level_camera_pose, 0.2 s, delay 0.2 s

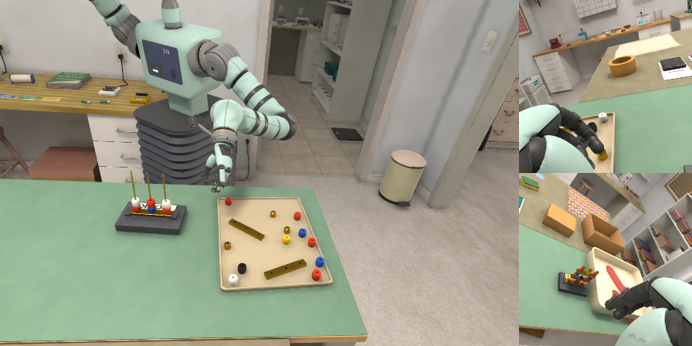R -502 62 917, 0 100 0, -56 0 -83, 81, tips 13 -10 103, 18 89 104, 3 90 105. L -87 436 608, -38 86 -34, -52 10 85, 20, tips 14 -17 91, 13 -63 92, 5 -36 62. Base. Camera 536, 5 53 85, 100 -9 0
R374515479500600500444500417081t500500500i500500500m500500500 L478609402462586466448510585020t500500500i500500500m500500500 B500500500

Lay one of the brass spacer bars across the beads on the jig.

R374516479 L485611400467592478474514596015t500497500i500506500
